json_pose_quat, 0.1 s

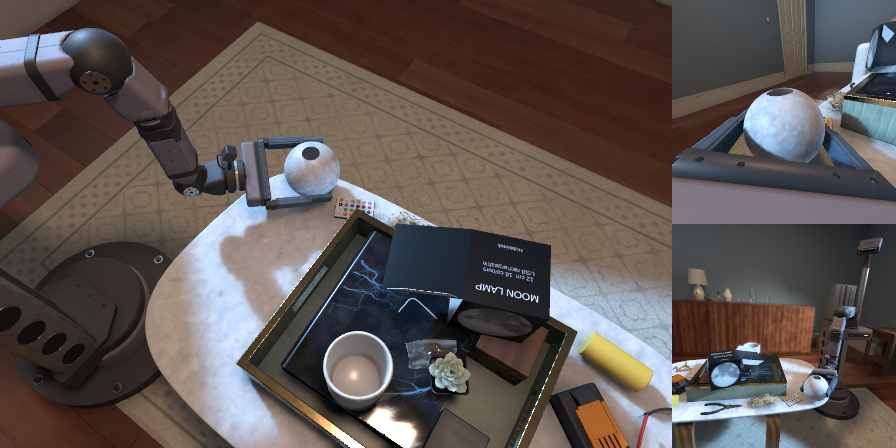R 502 -427 488, 71 -68 -17, -70 -67 -26, 120. Camera 29 -801 1287, 41 29 -86, 56 -83 -1
{"arm": {"position": [0.502, -0.427, 0.488], "rotation": [0.158, 0.668, -0.375, 0.623], "gripper": 0.120}}

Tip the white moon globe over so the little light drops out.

{"arm": {"position": [0.502, -0.429, 0.512], "rotation": [0.159, 0.667, -0.377, 0.623], "gripper": 0.113}}
